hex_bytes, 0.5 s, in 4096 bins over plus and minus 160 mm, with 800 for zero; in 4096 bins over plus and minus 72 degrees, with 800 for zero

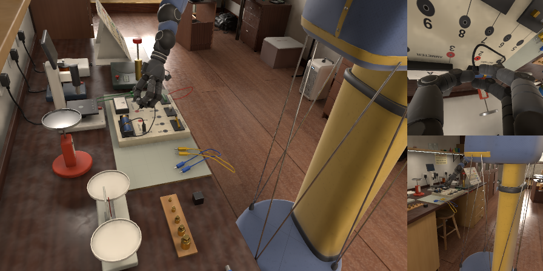R -187 577 955, -29 79 -53, 65 -25 -72, 0, tips 0 -12 159, 15 15 161, -15 3 157. Base. Camera 1431, 5 59 81, 100 -9 0

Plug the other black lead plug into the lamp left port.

9FC99067591186795BFFF8008117EB8007DF7FD8007F77F4801801801
